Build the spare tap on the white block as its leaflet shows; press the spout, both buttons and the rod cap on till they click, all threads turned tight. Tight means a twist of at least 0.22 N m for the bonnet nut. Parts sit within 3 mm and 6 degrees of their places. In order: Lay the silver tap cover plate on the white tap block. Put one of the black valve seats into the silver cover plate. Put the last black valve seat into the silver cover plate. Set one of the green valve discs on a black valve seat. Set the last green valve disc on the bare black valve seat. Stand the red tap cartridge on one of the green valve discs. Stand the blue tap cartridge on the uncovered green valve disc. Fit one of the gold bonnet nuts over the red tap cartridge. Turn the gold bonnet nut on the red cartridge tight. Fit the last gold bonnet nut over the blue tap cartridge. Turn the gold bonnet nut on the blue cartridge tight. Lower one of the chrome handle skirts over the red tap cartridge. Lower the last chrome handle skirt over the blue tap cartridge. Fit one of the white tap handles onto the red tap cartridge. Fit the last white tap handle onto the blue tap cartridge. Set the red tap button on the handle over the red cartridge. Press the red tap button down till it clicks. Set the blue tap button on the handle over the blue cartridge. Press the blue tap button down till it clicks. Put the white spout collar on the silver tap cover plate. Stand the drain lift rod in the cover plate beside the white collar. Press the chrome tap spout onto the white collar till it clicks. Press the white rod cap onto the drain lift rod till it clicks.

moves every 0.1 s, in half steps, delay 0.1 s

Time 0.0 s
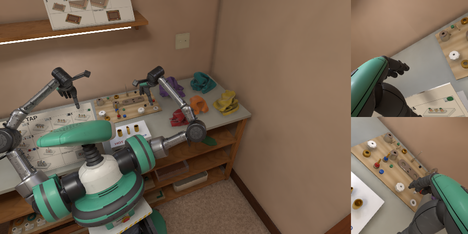C541 R460666481500600500443500582096t515488623i521606624m504606625r487607622l472604602e526672422 L371657461500600500556500417096t515512623i521394624m504394625r487393622l472396602e333647384

hold
E509498
E531492
E563483
E598474
E627466
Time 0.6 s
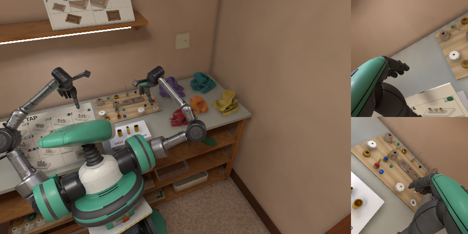C541 R460666481500600500443500582096t515488623i521606624m504606625r487607622l472604602e526672422 L371657461500600500556500417096t515512623i521394624m504394625r487393622l472396602e333647384

E646461
E653459
E646461
E627466
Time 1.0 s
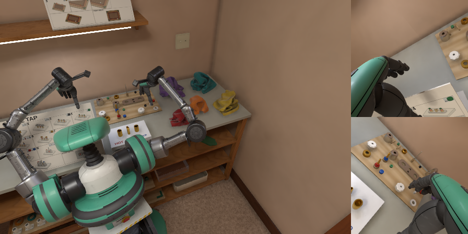C541 R460666481500600500443500582096t515488623i521606624m504606625r487607622l472604602e526672422 L371657461500600500556500417096t515512623i521394624m504394625r487393622l472396602e333647384

E596474
E559484
hold
hold
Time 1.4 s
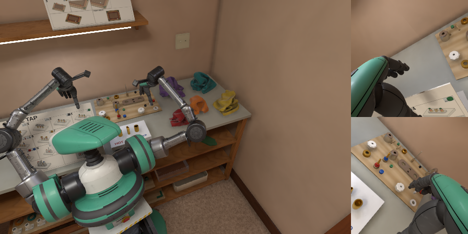C541 R460666481500600500443500582096t515488623i521606624m504606625r487607622l472604602e526672422 L371657461500600500556500417096t515512623i521394624m504394625r487393622l472396602e333647384

hold
hold
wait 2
R500498500 L500498500
R501490497e505500513 L502488496e497502511
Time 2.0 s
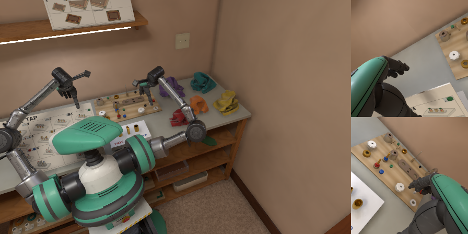C541 R460666481500600500443500582096t515488623i521606624m504606625r487607622l472604602e526672422 L371657461500600500556500417096t515512623i521394624m504394625r487393622l472396602e333647384

R503474494501500502500e511494526 L503472494501500502500e496498521
R506458494e513478530 L505456493e498486520
R504448495503500501500e511462526 L504446495e504476519
R502440496e507450524 L502440496e510470517
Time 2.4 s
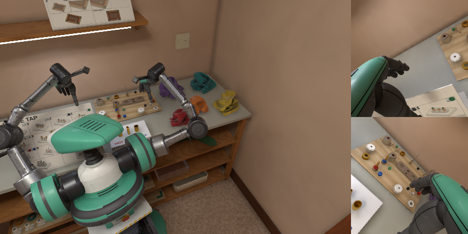C541 R460658480499600501443498582096t515488623i521606624m504606625r487607622l472604602e528668427 L372648460499600501556501417096t515512623i521394624m504394625r487393622l472396602e333645388

R499442498e506448518 L499444498500500500500e510468513
R498452501e506450510 L498452501e507468505
R498458501e507454508 L499460503e506468503
R498460501e507454505 L501460502e506468503
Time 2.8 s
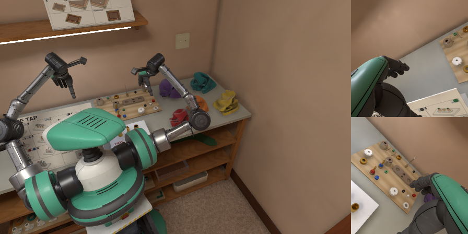C541 R460647480499600502443498582096t515488623i521606624m504606625r487607622l472604602e529657430 L372638460499600501556501417096t515512623i521394624m504394625r487393622l472396602e335638390

R500456500e506452506 L500458500e506468503
R498456501e505452504 L498458501e508470502
R498458501e505454504 L497462502e509472504
R497462504499500498500e503456505 L497462504e509474504
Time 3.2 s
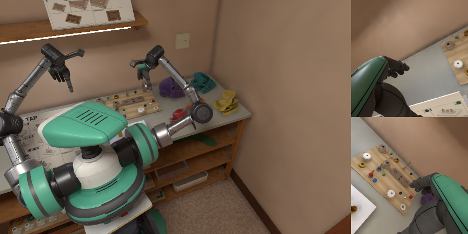C541 R460640480499600502443498582096t515488623i521606624m504606625r487607622l472604602e530650430 L372630460499600501556501417096t515512623i521394624m504394625r487393622l472396602e337633390

R497464504e504458507 L497464504e508472502
R497474504e504468511 L497474504499500498500e502474499
R497486502498500501500e502484512 L497490504
Re500498509 L497500504
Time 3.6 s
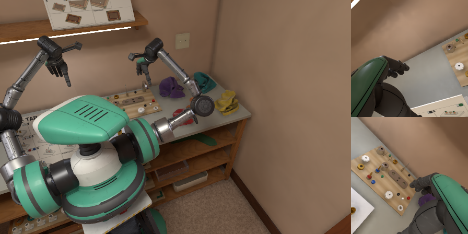C541 R460633481500600501443499582096t515488623i521606624m504606625r487607622l472604602e531641432 L372624461500600501556501417096t515512623i521394624m504394625r487393622l472396602e338626390

hold
R499498503
hold
hold
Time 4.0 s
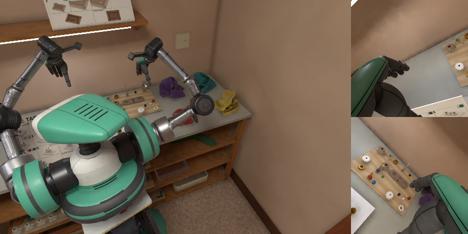C541 R459634481500600500443500582096t515488623i521606624m504606625r487607622l472604602e530641433 L371624462500600500556500417096t515512623i521394624m504394625r487393622l472396602e338627391

B500497499
B499489497
B498479495
R509500504500500500500 B497469492
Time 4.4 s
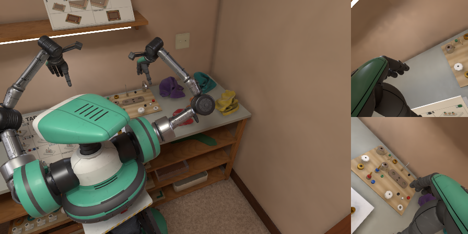C541 R462633482500600500444500583096t515488623i521606624m504606625r487607622l472604602e534641434 L374624463501600501555500417096t515512623i521394624m504394625r487393622l472396602e341627393

R512502505 B496461489
B495454487
B495450487
B495448487
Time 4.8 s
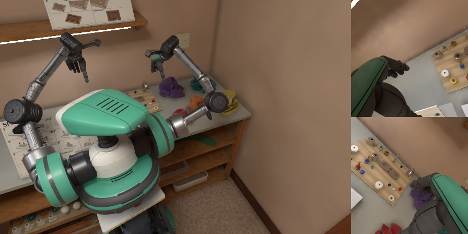C541 R484634490500600500447500585096t515488623i521606624m504606625r487607622l472604602e553641439 L395624474500600501552500415096t515512623i521394624m504394625r487393622l472396602e358627405

B494449487
B494451487
B495455488
B497462489
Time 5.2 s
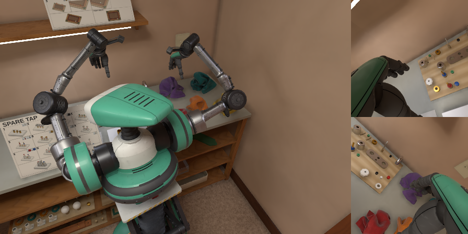C541 R507634498500600500450500586096t515488623i521606624m504606625r487607622l472604602e573641444 L417624485500600500549500413096t515512623i521394624m504394625r487393622l472396602e378627417

B497470492
B498479494
B499489497
L494498495500500500500 B500494498
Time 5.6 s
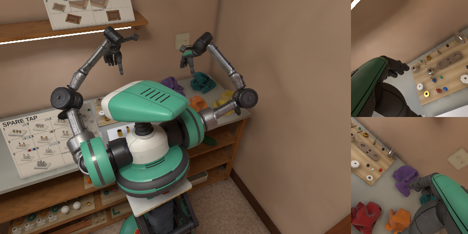C541 R518634501500600500451500587096t515488623i521606624m504606625r487607622l472604602e583641446 L428624490500600500548500412096t515512623i521394624m504394625r487393622l472396602e387627422

B500489497
B500478495
B500468492
B500459489
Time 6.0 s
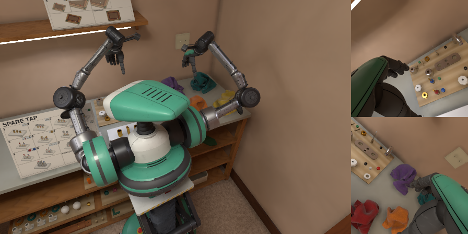C541 R523633503501600501452500588096t515488623i521606624m504606625r487607622l472604602e590641448 L433624493500600501547500412096t515512623i521394624m504394625r487393622l472396602e394627427

B500452487
B500447486
B500445486
B500446486
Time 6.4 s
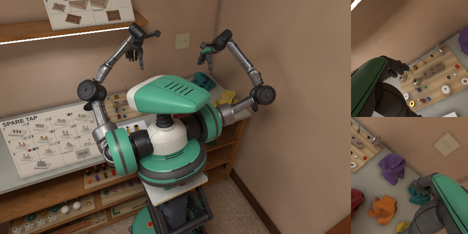C541 R548633512500600500456500590096t515488623i521606624m504606625r487607622l472604602e611641453 L457624505500600500543500410096t515512623i521394624m504394625r487393622l472396602e414627440

B500449486
B500453487
B500459489
B500468492
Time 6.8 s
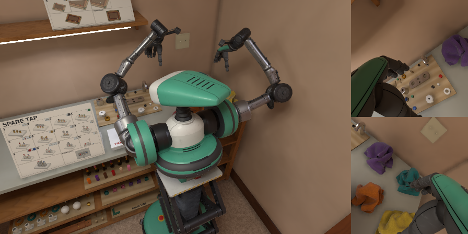C541 R570634519500600500459500591096t515488623i521606624m504606625r487607622l472604602e631641458 L480624515500600500540500408096t515512623i521394624m504394625r487393622l472396602e433627452

B500478494
B500489497
hold
hold
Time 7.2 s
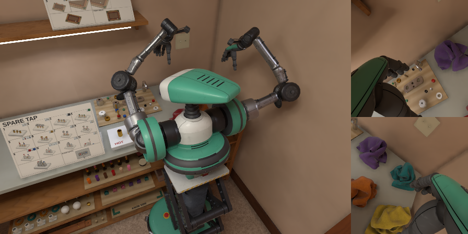C541 R577634521500600500460500592096t515488623i521606624m504606625r487607622l472604602e637641459 L487624518499600500539500408096t515512623i521394624m504394625r487393622l472396602e439627455

hold
hold
hold
hold
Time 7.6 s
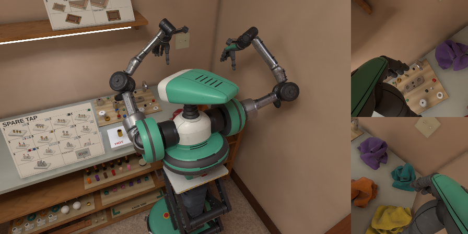C541 R576633520500600500460500592096t515488623i521606624m504606625r487607622l472604602e636641459 L485624518500600500539500408096t515512623i521394624m504394625r487393622l472396602e439627455

hold
hold
E499504
E494524
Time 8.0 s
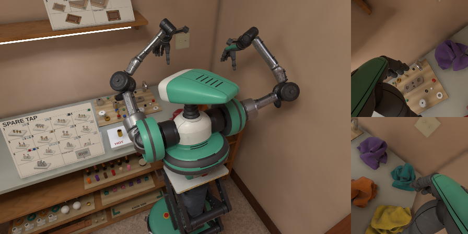C541 R576633520500600500460500592096t515488623i521606624m504606625r487607622l472604602e636641459 L485624518500600500539500408096t515512623i521394624m504394625r487393622l472396602e439627455

E486553
E479580
E477590
E481575
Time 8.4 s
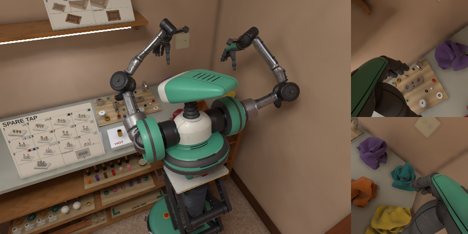C541 R576633520500600500460500592096t515488623i521606624m504606625r487607622l472604602e636641459 L486624518500600500539500408096t515512623i521394624m504394625r487393622l472396602e439627455

hold
hold
hold
hold
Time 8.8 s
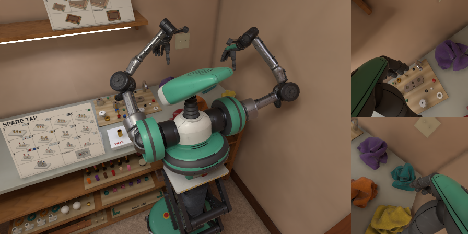C541 R576633520500600500460500592096t515488623i521606624m504606625r487607622l472604602e636641459 L486624518500600500539500408096t515512623i521394624m504394625r487393622l472396602e439627455

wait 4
Li501500500r500507501l500501501
Li502500500m501500500r500533498l502518507
Lm502500500r502562474l505549500
Li502500500r502556453l507563474
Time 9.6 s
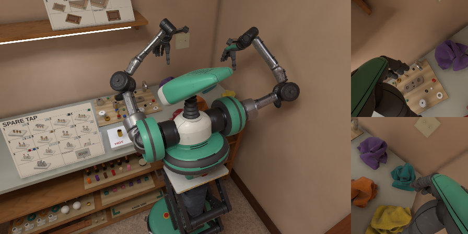C541 R576633520500600500460500592096t515488623i521606624m504606625r487607622l472604602e636641459 L486624518500600500539500408096t515512623i522395624m504394625r487414622l473405607e439627455

Lr503533451l505546452
Lr502508471l503518460
Ll500501479
Ll501500496
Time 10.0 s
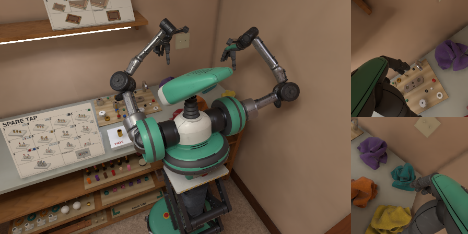C541 R576633520500600500460500592096t515488623i521606624m504606625r487607622l472604602e636641459 L486624518500600500539500408096t515512623i524395624m506394625r490460571l478462564e439627455

L500498500t500495501i500508501m500505500r500499496l501499497
L500492500t500490501i500514501m500511500
L496492502t500489501i500514501m500512500l500499498e497486489
L486504509t500488500i500504500m500512500e486488483
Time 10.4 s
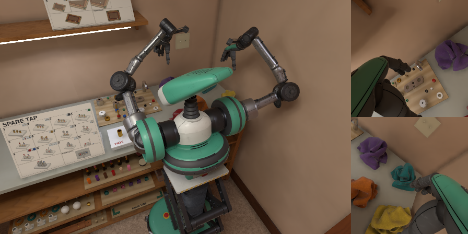C541 R576633520500600500460500592096t515488623i521606624m504606625r487607622l472604602e636641459 L486623518500600500539500408087t515505624i524405626m506401625r490460567l479461560e439625454

L472522515t500495500i500503500m500505500e471492478
L462542522i500499500m501500500e463500478
L455556526t500490501i500507500m500504500r500500498l500500499e456504474
L450572532t500498500i500501500m500502500r500500499l501500500e453512477
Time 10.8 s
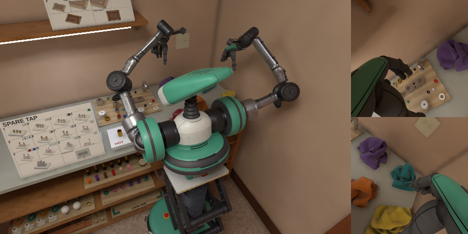C541 R576633520500600500460500592096t515488623i521606624m504606625r487607622l472604602e636641459 L480629521500600500539500408075t515498624i524409626m506408625r490460567l479461560e433625450

L444580535t500492500i500502500m500504500l500500499e450532485
L440586537t500503500i500498500m501500500l500500501e452544493
L437590540500502500500m501500500e455550495
L437590540t500504500m500499500
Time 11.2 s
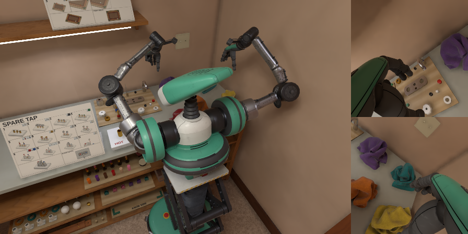C541 R576633520500600500460500592096t515488623i521606624m504606625r487607622l472604602e636641459 L469646529500600500539500408067t515493625i524411626m507411625r490460566l479461559e423632447

L439590538
L440590537
L441590538
L441592538
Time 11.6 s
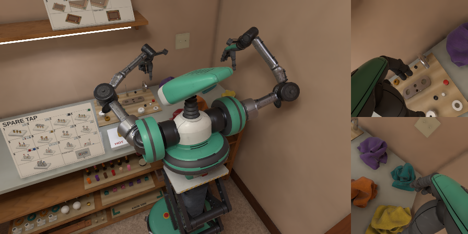C541 R576633520500600500460500592096t515488623i521606624m504606625r487607622l472604602e636641459 L456664537500600500538500407070t515496625i524411626m506410625r490460566l479461560e417643447

L440592537
L440592537
L440592537
L443592537500502500500
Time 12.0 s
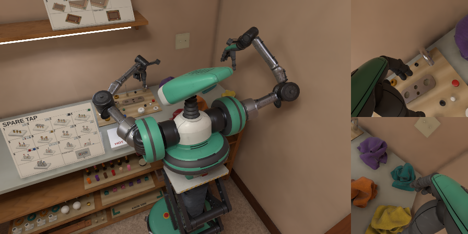C541 R576633520500600500460500592096t515488623i521606624m504606625r487607622l472604602e636641459 L444683544500600500538500407071t515496625i524411626m506410625r490460566l479461560e414653447

L441592535
L441594535
L446588534e504534510
L451578531
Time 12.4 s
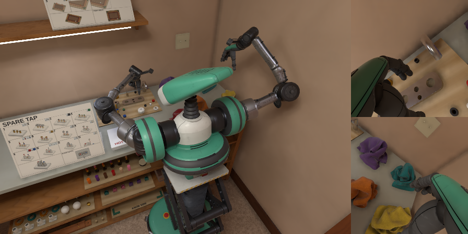C541 R576633520500600500460500592096t515488623i521606624m504606625r487607622l472604602e636641459 L432702552500600499537499407071t515496625i524411626m506410625r490460566l479461560e414661448

L460564525
L471550519
L482538513
L490526507
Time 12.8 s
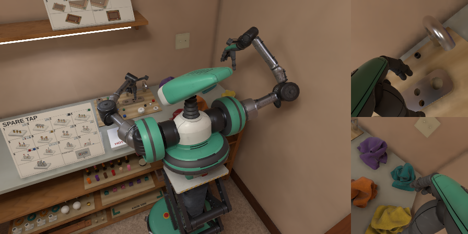C541 R576633520500600500460500592096t515488623i521606624m504606625r487607622l472604602e636641459 L425715557500600500537500407071t515496625i524411626m506410625r490460566l479461560e415666450

L496516502
hold
L500500500
hold
